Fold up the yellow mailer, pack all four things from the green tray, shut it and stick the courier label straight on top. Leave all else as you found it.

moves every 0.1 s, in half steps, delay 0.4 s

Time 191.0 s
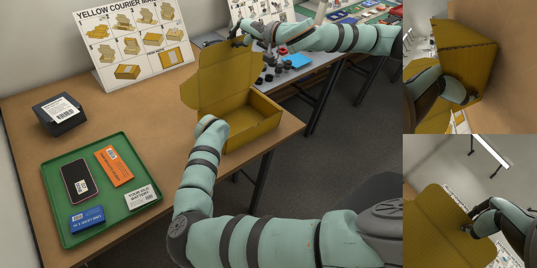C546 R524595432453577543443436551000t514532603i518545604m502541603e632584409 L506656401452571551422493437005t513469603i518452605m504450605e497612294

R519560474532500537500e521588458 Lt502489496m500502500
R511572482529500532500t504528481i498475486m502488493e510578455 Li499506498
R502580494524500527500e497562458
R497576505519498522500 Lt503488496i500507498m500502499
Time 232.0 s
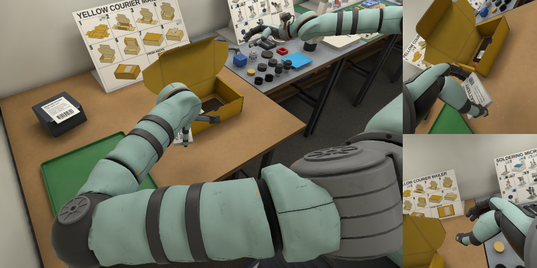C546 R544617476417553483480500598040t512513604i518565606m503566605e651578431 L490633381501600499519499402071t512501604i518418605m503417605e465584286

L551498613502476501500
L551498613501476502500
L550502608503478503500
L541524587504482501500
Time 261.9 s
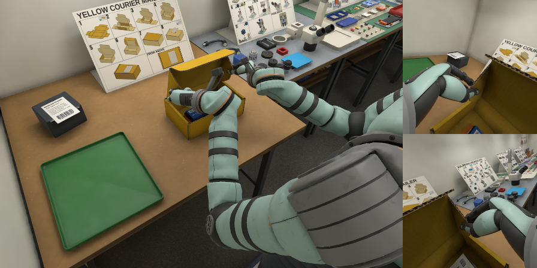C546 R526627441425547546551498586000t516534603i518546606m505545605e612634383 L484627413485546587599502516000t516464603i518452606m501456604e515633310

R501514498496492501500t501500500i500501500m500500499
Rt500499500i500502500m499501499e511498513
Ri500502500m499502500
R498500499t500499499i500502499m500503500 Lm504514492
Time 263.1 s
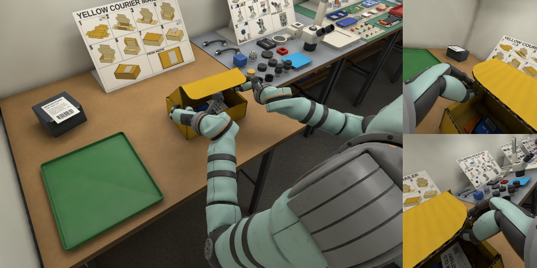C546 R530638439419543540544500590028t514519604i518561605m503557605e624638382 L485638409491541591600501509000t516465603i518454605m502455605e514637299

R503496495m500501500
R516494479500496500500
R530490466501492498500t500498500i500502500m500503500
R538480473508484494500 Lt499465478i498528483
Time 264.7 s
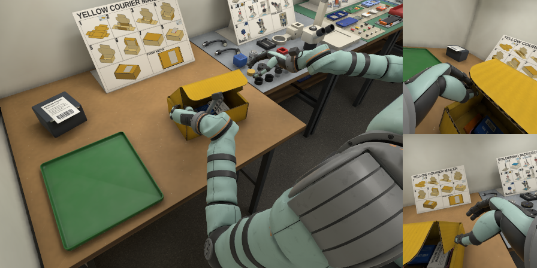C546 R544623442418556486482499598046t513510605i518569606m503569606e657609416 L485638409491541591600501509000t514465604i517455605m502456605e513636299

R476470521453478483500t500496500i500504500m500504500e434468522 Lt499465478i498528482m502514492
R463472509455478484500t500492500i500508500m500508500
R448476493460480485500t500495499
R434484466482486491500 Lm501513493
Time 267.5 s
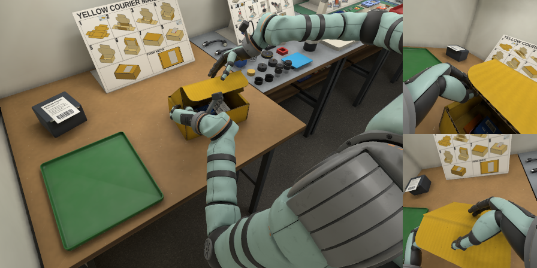C546 R513619423442560445462540583069t513500605i518581606m504583605e622584431 L485638409492541591600501509000t513466604i518455605m503456605e514637299

R502516494534500511500t500509499i500496500m499493500
R501516496534500511500t499502499i500499499m499490499
R500516500534500513500t499501499i500497499m499492500
R499516502533500515500t499500500i500499500m500499500
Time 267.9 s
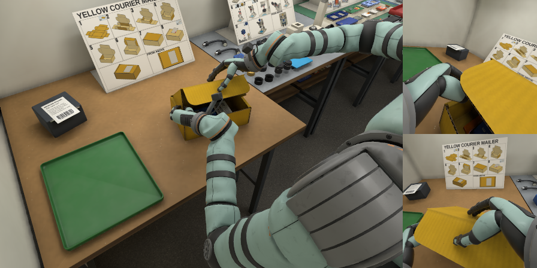C546 R512622418436568464462513592053t514511606i517572607m504580605e621591429 L485639409492542591600500508000t512466604i517456605m503456605e513637299

R499518504533502515500m501503500e506538479
R498518508535502517500e506536479
R497516510534502519500t494506499i500502499m500498500e506538477
R497514510532502519500m499496500
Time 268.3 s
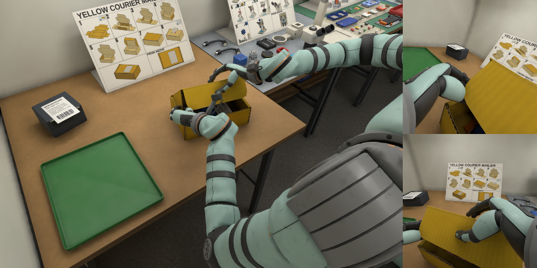C546 R512624418429568482462485591042t517516605i517568606m504574605e623599426 L485639409493542591600500508000t512466604i517456605m503456605e513636299

R497512510530500518500
R500508506520500511500t495503499
R501504504
Rt494493500i500496499m500494500
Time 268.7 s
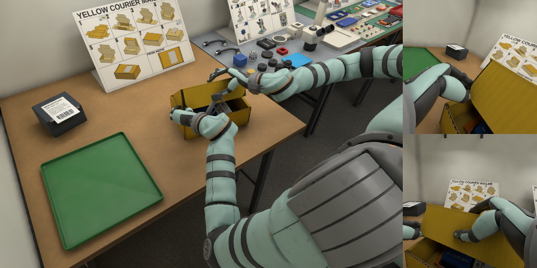C546 R511626419421562496466461586044t519516605i517568607m504576605e625607421 L485639409493542591600500508000t512466604i517456605m503456605e513636299

Rt494492500 Lt500472485i498521488m501509494
Rt493491500i500497500 Lt499490496i499507497m501503498
Rt494495500 Lt500501500i500499500m500499500
Rt494497500 Lt500501500i500499500
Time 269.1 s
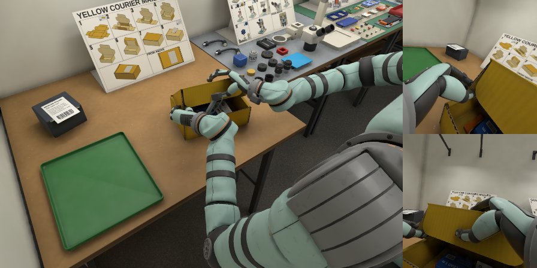C546 R511628420415553506471444577040t518519604i517570606m503572605e626611418 L485639409493542591600500508000t512466604i517456605m503456605e513636299

Rt495500500 Lt500502500i500499500m500498500
Rm500498500 Lt500502500i500498500m500498500
Rt496502500 Lt500505500i500495500m500493500
Rt497503500 Lt500511500i500487499m500488500
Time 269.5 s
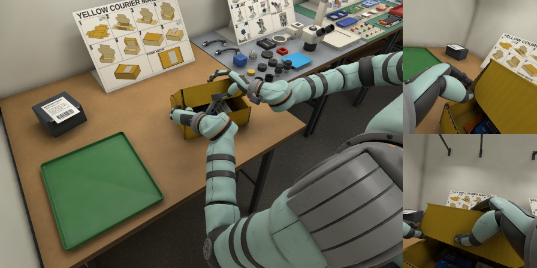C546 R511628420415553506471444577045t514509604i517567605m503568605e626611418 L485639409493542591600500508000t512467604i517455605m503455605e513636299

Rt497504500 Lt500512500i500488500m500488500
Rt497505500m500497500 Lt501512500m501492500
Rt497505500 Lt502509500
Rt498506500 Lt502507500
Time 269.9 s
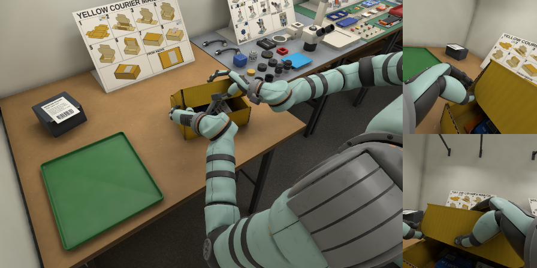C546 R511628420415553506471444577047t512508604i517566606m503568605e626611418 L485639409493542590600500508005t512470604i517452605m503452605e513636299

Lt502504500
hold
Rt499506499m500496499 L501496496500502500500t501500500m500499500
L508494479500510500500
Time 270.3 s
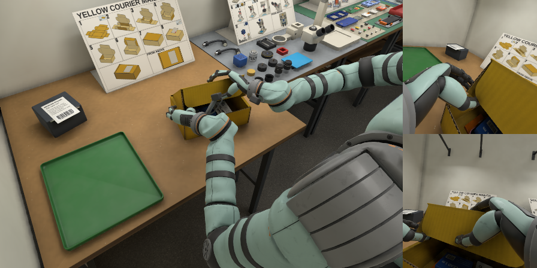C546 R511628420415553506471444577045t512509605i517566606m503568606e626611418 L485639409493542590600500507028t512482604i517440605m503441605e513636299

L517492461498520499500
Rt499506499m500496499 L515490450496526501500t500493500i500504500m500501500
L504488447496530501500t501486498i500508498m500504499
Rt500506500m500495499 L468482450491538502500t500498500i501500500m500500501
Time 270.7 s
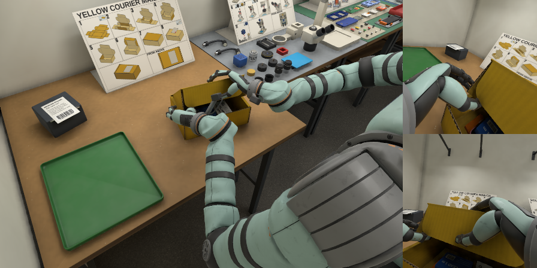C546 R511628420415553506471444577044t512511605i517567606m503568606e626611418 L485638408495542591600500506032t513485604i517440605m504440605e513636298

L429474454486544505500i500496501m500498501e361398432
L412468456484546506500t499506501i500494501m500497501e352358440
L414466459484542504500
L445474473489526501500
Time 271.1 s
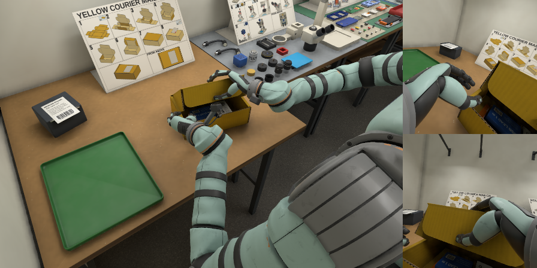C546 R511628420415553506471444577043t512512604i517567606m503568605e626611418 L487637397513545588599501485021t514477603i517445604m504442605e505634285

Rm500494499 L478486488
L497494497
Rt500505499
hold
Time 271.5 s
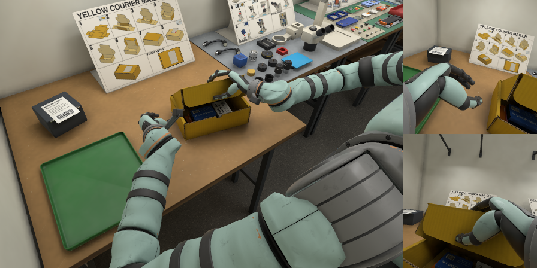C546 R511628420415553506471444577042t512512605i517567606m503567605e626611418 L471631388537555575590501456029t513482604i517440605m504439606e477608272

Rt501505499
L501496502
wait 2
Rm501494499
hold
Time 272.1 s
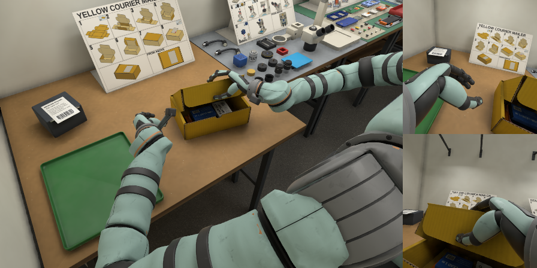C546 R511628420415553506471444577042t512512604i517567606m503567605e626612418 L470631388538556574589500454030t513482604i517440605m504439606e474602271

hold
R506506491497510497500t499501500i500502500m500496499
R510512478497516497500
R511518474502512501500t499500501
R512524478505506503500t500502500i500499500m499497499e499522479
R511528482502504501500t501509499i500494499
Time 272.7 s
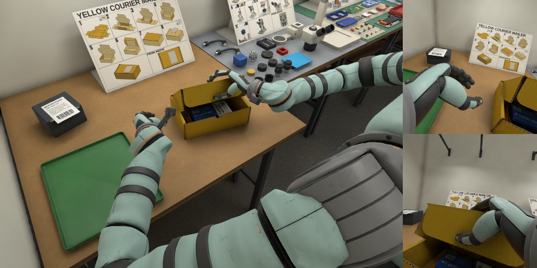C546 R511628420415553507472444578041t513513604i517567606m504567605e626612418 L470631388538556574589500454030t513482604i517440605m504439606e474602271

R508526486497504497500t501519497i500489499m500493499
R506518491487510494500t502525494i500485497m500489498
R503506495478516490500t500515497i500491498m500492498
R503502495473516487500t499499500i500501500m500499500
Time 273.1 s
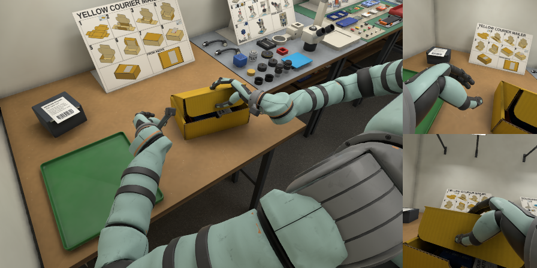C546 R513632415416552514478443579046t513511605i517568606m504570605e625618413 L469631388538556574589500454030t513482604i517440605m504439606e474602271

R503500495473516487500t499493501i500505501e480514480
R503500495473518487500t500492501i500506501m499500500
R503502495473518487500t500495501i500503501m499498500
R504502493473514487500t500497501i500502501m499499500e475512477
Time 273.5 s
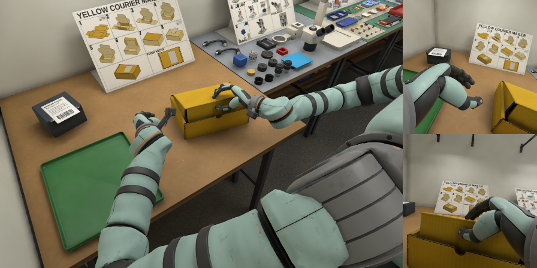C546 R513636413420558514482454587026t514524603i517557604m504568605e624622409 L469631388538556574589500454030t513482604i517440605m504439606e474602271

R504500493473512487500t500496500i500504500m499501500e474508481 L502496499
R503502495472506482500t500496500i500504500m499502500e475506483
R503504495472502480500t500497500i500502500m499501500
R504504493472500480500t500497500i500502500m499501500
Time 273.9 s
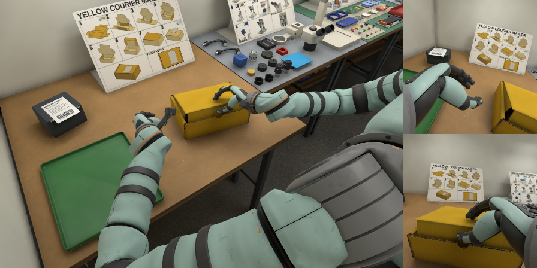C546 R514637412428569510490475596038t513516604i517563605m505571606e620626403 L469631388538556574589500454030t513482604i517440605m504439606e474602271

R502506492473500478500t500499500e473496491
R502508492475500477500m499499500e469492494
R502508494479500478500e469488500
R503506497487500486500m499498500e481490503
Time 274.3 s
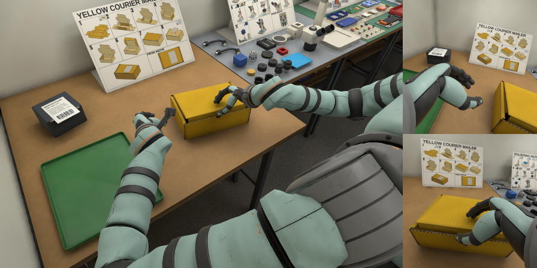C546 R514638410437578499492495600044t513513604i517566605m504574606e615627399 L469631388538556574589500454030t513482604i517440605m504439606e474602271

R504498499495498495500i500499500
R511474505501494498500
R519450513503488497500t500499500i501500500m498497500
R527452530510474494500i500501500m500495500
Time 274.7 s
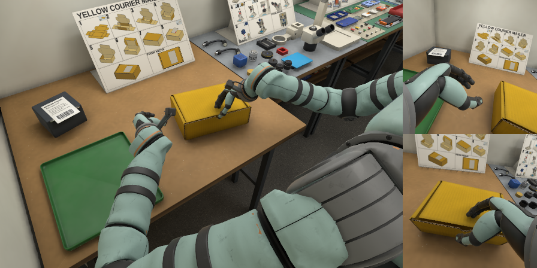C546 R515640408451586483493516598046t513512604i518567605m505574605e609626398 L469631388538556574589500454030t513482604i517440605m504439606e474602271

R534468542517458492500t500504500i500497500m500499500
R539478548519450492500t500501500i500499500m500498500e556460569
R539482548517448492500i500499500m500499500
R536482545517448490500t500507500i500495500m500496500
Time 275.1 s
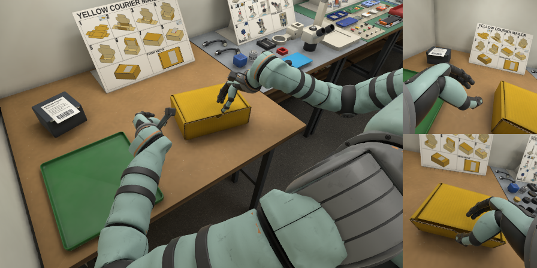C546 R518634410456587480485515598045t513512604i518567605m503572605e608624399 L469631388538556574589500454030t513482604i517440605m504439606e474602271

R534484544519448491500t500501500i500499500m500498500
R536484545519450491500t500503500i500498500
R536482545517450490500t500509499i500494499m500496499
R536484543517448490500t500499500i500501500m500496500
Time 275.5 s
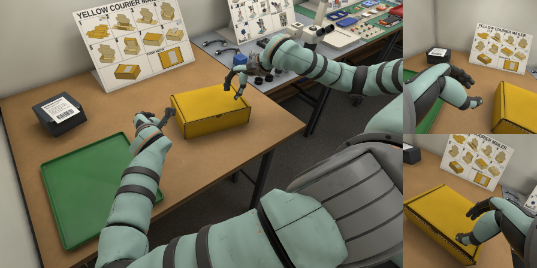C546 R526630420470593479450504587042t513513604i518566605m503569605e619617413 L469631388538556574589500454030t513482604i517440605m504439606e474602271

R536484543517448492500t500499500i500501500m500498500
R536484543519450492500i500502501m500498501
R536484543519450491500t500499500i500499500m500498500
R538484545519448491500t500504500i500497500m500499500
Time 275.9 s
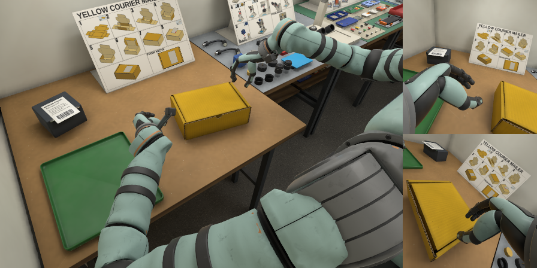C546 R534627430485597483421498561031t513519604i518561605m503566605e629608421 L469631388538556574589500454030t513482604i517440605m504439606e474602271

R536484543517452490500t500500501i500499500m500498500
R522488525510472494500
R508494508504490499500t500498500
hold
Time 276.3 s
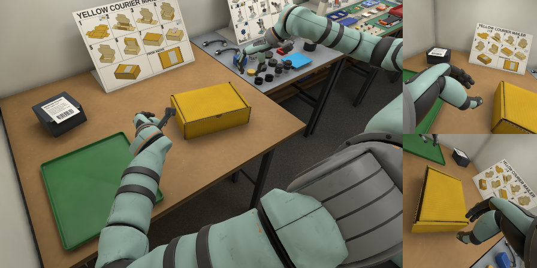C546 R542624440496600494403498526033t513517604i518562605m503563605e636601425 L470631388538556574589500454030t513482604i517440605m504439606e474602271

hold
hold
B507505497
B520514493
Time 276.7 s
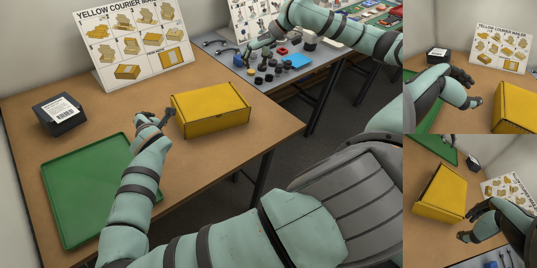C546 R546623446500600500400500508032t513517605i518561606m503561605e638597427 L470631388538556574589500454030t513482604i517440605m504439606e474602271

R494500500 B531522489
B538527486
B538527486
B531522489
B519513493
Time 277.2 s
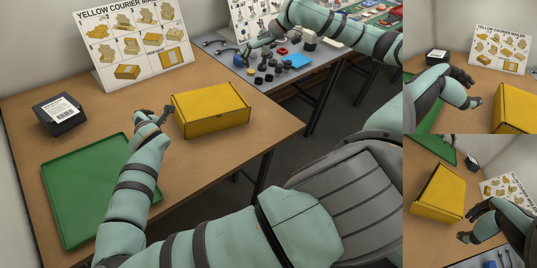C546 R545622447499600500400499509032t513517604i518561606m503561605e634597428 L468629390538556574588501453030t513482604i517440605m504439606e469602274

hold
hold
hold
hold
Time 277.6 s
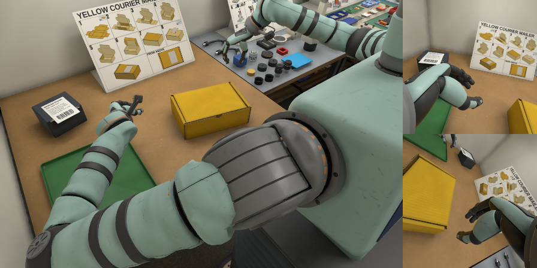C546 R528624456501600500401501513032t513517604i518561606m503561605e621597432 L449632402542556572586499450030t513482604i517439605m504439606e450602284

hold
hold
hold
R505494497500500500500
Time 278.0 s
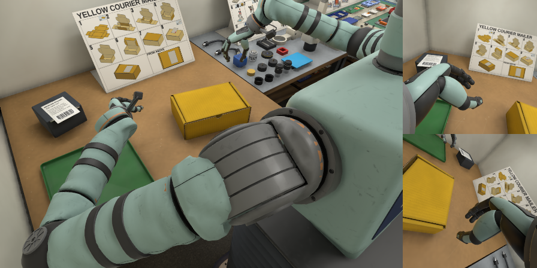C546 R530622455499600500401499514032t513517604i518561606m503561605e620597433 L451630402542556572586501449030t513482604i517439605m504439606e448602285

R505496497
R502498499
R512502493 L492498498500498508500
R542516474500496500500 L473498491497492528500
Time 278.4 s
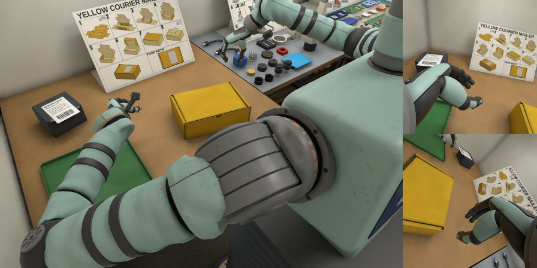C546 R528623456500600500401500513032t513517604i518561606m503561605e619597433 L449631403542556572586500449030t513482604i517439605m504439606e448602286

R571528459500492500500 L460498485497488543500
R581530451500492500500 L457498482497488549500
R569526458500494500500 L457498484495486550500
R537514479 L456500486495486550500
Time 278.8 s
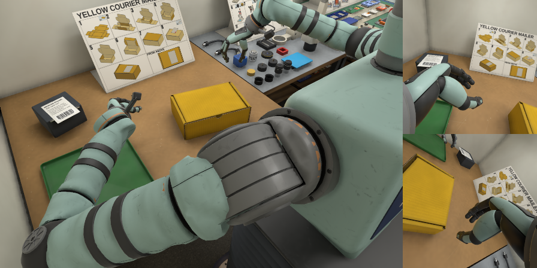C546 R530623455500600500401500513032t513517604i518561606m503561605e620597433 L449631403540557572586502450030t513482604i517439605m504439606e448603285

L454502486497486551500e518526501
L454504486497486551500e518526501
L457504484497486551500e522530504
L458502485497486551500e521530506
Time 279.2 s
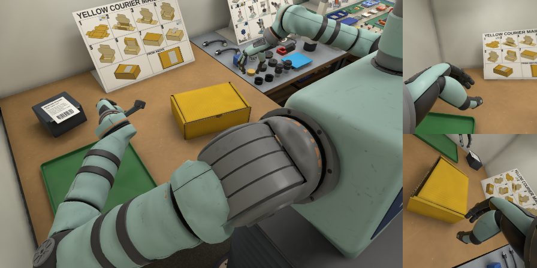C546 R545629446500600501400500508032t513517604i518561606m503561605e637600427 L438631400512568572585531457030t513482604i517439605m504439606e451607284

L458500487497486551500t500499500i500501500m500501499e520528509
L454504486497486549500e520526511
L451510489496486547500m500501500e518522519
L445522498497486545500e514520533
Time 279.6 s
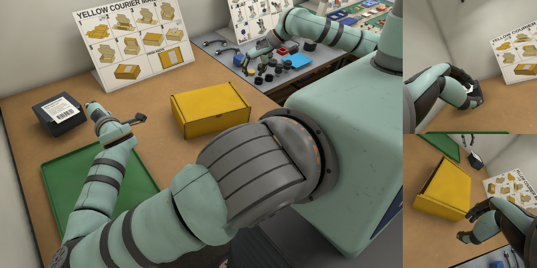C546 R546630446500600500400500508032t513517604i518561606m503561605e638600426 L428632397482569570573557462030t513482604i517439605m504439606e455613283

L446532509499490537500
L457542522499496520500
L469536523
L486518513
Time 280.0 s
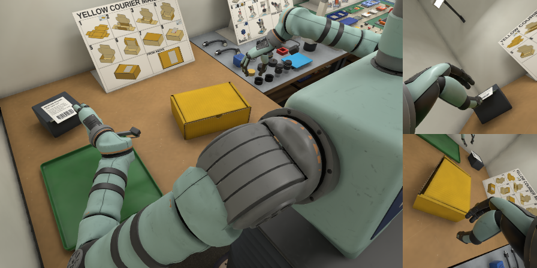C546 R546630446500600500400500508032t513517604i518561606m503561605e638600426 L417633394450558564550580467028t513481604i517440605m504440605e459618285

hold
hold
hold
hold
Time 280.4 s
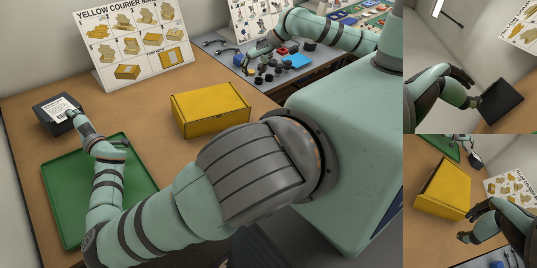C546 R546630446500600500400500508032t513517604i518561606m503561605e638600427 L405642398435547560534588468028t513481604i517440605m504440605e460621295

hold
L499498498
hold
L501496498
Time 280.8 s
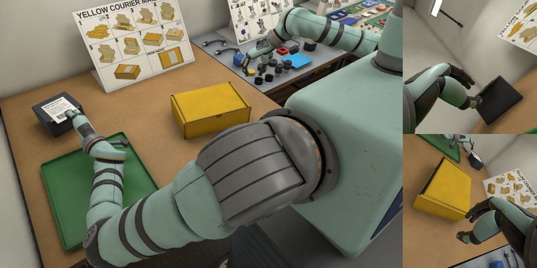C546 R546630446500600500400500508032t513517604i518561606m503561605e638600426 L404643398435547560534588468028t513481604i517440605m504440605e461621296

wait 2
L490496508
L481498518
L477500523
L475498522
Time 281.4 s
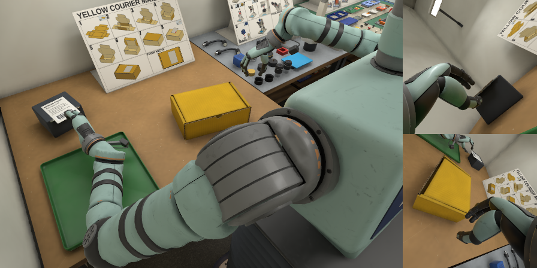C546 R546630446500600500400500508032t513517604i518561606m503561605e638600426 L404643398436547560534588468028t513481604i517440605m504440605e460621296

L476498521
L479498517
L489496510
L498496501
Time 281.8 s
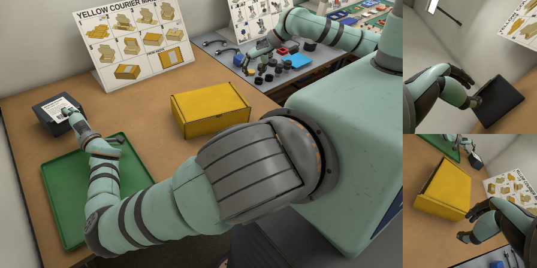C546 R546630446500600500400500508032t513517604i518561606m503561605e638600426 L400644402435547560534588468028t513481604i517440605m504440605e460619301

hold
Lt500498500i500502500m500503500
Lt500496500i500504500m500505500
Lt500496500i500504500m500505500
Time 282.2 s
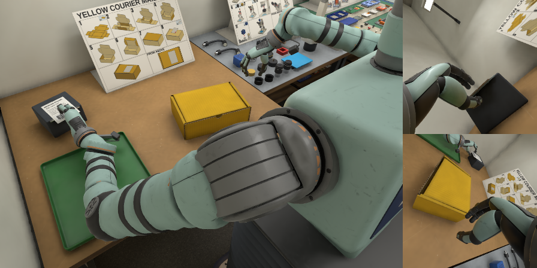C546 R546630446500600500400500508032t513517604i518561606m503561605e638600426 L396644406436547560534588468028t513481604i517440605m504440605e459618308

Lt500496500i500504500m500505500
Lt500496500i500504500m500505500
Li500504500m500505500
Lt500497500i500504500m500506500
Lt500496500i500505500m500506500
Li500505500m500506500
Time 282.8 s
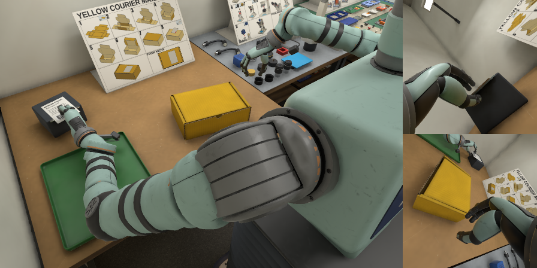C546 R546630446500600500400500508032t513517604i518561606m503561605e638600426 L396644406436547560534588468020t513477604i517444605m504446605e459618308

Lt499496500i500505500m500506500
Lt499496500i500505500
Lt500496500i500505500m500501499
L501494498t500496500i500505500m500500499
